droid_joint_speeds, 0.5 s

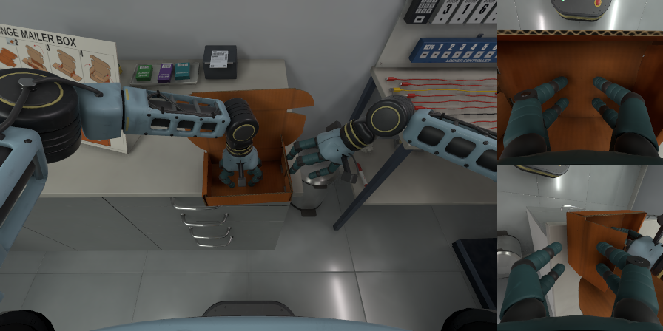R joints 62 60 -77 109 96 -57 -56, 450 -135 989, 6 55 -83, -12 83 54, 48, tips 18 -33 132, 19 31 131, -19 33 131, -19 -32 131. L joints 88 12 -115 82 91 -65 -16, 462 18 913, 0 0 -100, -6 100 0, 35, tips 19 25 131, 19 -26 131, -19 -26 131, -19 27 131. Torso joints 798. Base. Head 0 56. Camera 121 -2 1486, 55 0 -83, 0 -100 0

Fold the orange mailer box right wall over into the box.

[0.13, -0.46, -0.26, -0.18, -0.48, -0.26, 0.50, 0.81, 0.000, 0.028, -0.001, 0.000, -0.030, -0.001, 0.000, -0.027, -0.001, 0.000, 0.027, 0.000, 0.00, 0.00, 0.00, -0.01, 0.00, 0.00, 0.00, 0.62, -0.002, 0.001, -0.002, 0.000, 0.000, 0.000, 0.000, 0.000, 0.002, 0.000, 0.000, 0.000, 0.000, 0.000, 0.000, 0.000, 0.00, 0.00]
